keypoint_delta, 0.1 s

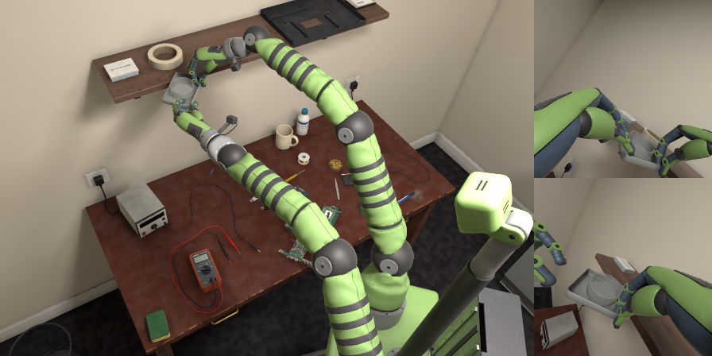R -160 921 1150, -29 95 9, -93 -30 23, 0, tips 14 33 146, 24 47 144, 6 48 144. L -180 894 1013, -17 24 96, 94 34 8, 7, tips 16 -24 147, 16 -59 144, 5 -34 83. Camera 2363, 4 77 64, 100 -5 0

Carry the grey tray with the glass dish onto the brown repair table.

R500500500500500500500500500t502519498i497488494m500493497 L503522536503500501495497500t500501500i500500500m501500500
